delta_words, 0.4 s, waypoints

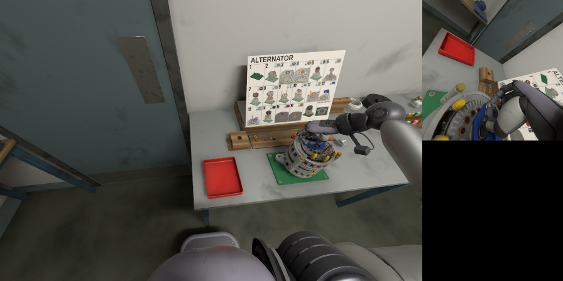R 337 448 312, 0 100 0, -83 0 56, 3, tips 14 28 90, 16 49 92, 6 37 59, -9 34 52. Base. Head -6 54. Camera 614, 0 81 58, 100 0 0

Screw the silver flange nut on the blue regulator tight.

R right 1 up 1 near 1 cw 57 close 3t502516492i503485491m500500496r500500497 B500500500
